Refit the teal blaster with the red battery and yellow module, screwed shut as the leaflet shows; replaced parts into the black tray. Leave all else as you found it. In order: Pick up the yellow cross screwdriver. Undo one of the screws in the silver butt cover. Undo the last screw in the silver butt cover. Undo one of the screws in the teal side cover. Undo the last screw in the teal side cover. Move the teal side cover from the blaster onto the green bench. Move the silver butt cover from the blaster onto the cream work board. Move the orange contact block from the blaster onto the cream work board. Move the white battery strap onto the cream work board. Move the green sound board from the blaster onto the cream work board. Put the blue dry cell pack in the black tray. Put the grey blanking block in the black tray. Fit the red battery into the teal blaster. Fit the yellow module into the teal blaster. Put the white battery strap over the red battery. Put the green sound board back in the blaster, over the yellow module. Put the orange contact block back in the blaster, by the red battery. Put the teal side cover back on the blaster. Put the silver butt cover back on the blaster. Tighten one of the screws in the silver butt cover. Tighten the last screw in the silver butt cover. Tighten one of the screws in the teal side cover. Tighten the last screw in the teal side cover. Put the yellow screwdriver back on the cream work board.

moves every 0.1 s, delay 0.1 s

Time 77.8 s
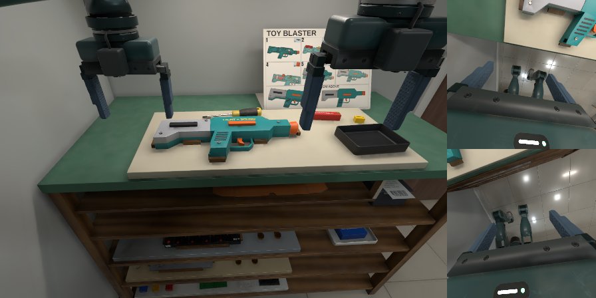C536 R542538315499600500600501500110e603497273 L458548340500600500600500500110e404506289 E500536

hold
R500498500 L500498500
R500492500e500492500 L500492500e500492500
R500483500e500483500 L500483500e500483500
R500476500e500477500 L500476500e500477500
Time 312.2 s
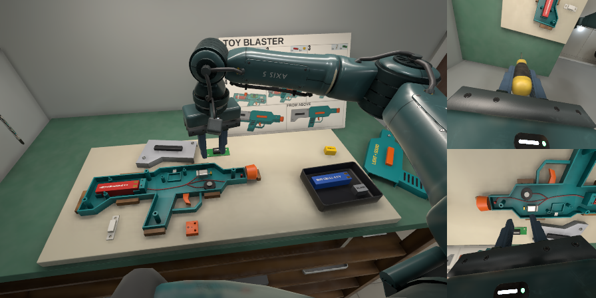C543 R499591344499600500401499483034e575541325 L388544338500600500511500401029e390516267 E481543

R563501515500545499500
R564501515499546499500
R563501516499545500500
R562502516500544500500
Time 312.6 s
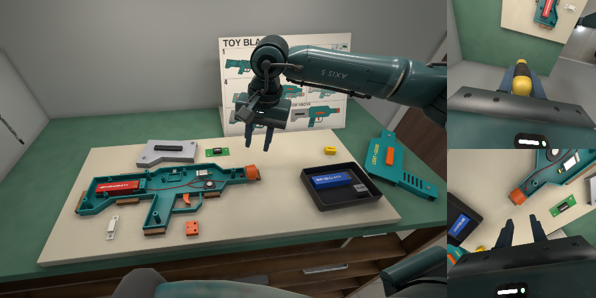C543 R523591349500600500409500541034e591541318 L388544338500600500511500401029e390516267 E481543

R563502516500544499500
R562503515500544499500
R562504515500544499500
R558507514500541499500
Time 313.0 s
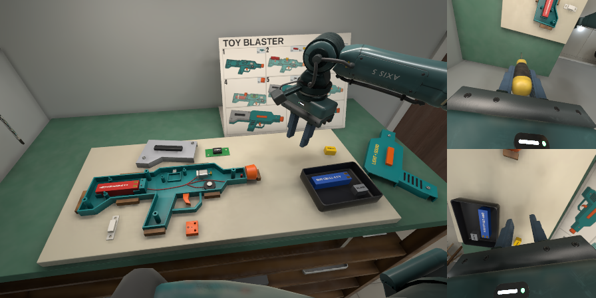C543 R549592356500600500452500588034e606542306 L388544338500600500511500401029e390516267 E481543

R552509513500537499500
R539513510500528500500
R524515506501517500500
R512512503500508499500
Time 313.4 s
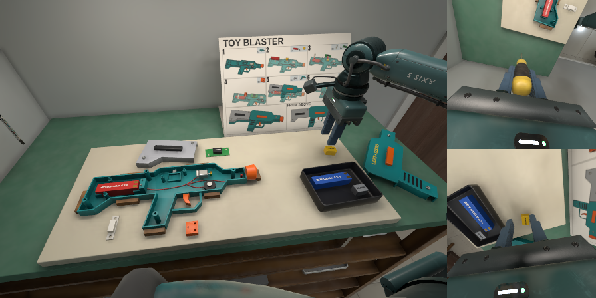C543 R571596361500600500503500600034e612542299 L388544338500600500511500401029e390516267 E481543

R504507501
R500503500500500500500
hold
hold
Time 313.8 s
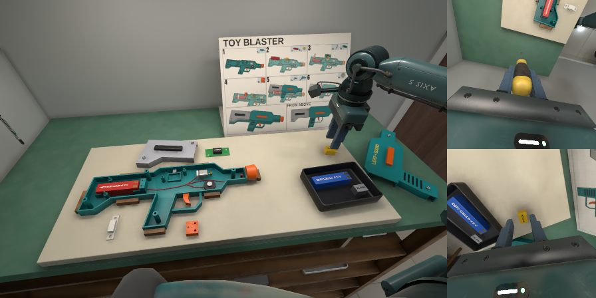C543 R574599361500600500511500599034e613543298 L388544338500600500511500401029e390516267 E481543

hold
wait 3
R502503501
R503506501500501500500
R504508501
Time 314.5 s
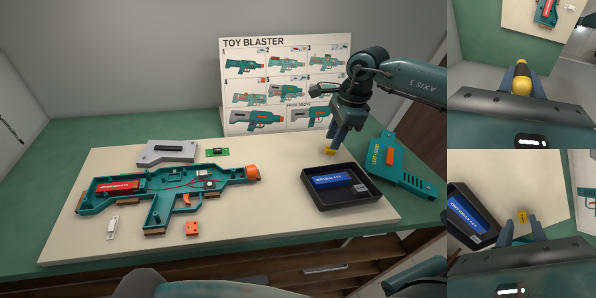C543 R574600362500600500511500599034e613543298 L388544338500600500511500401029e390516267 E481543

R504508500500501500500
R503507500
R501506500
R500507500
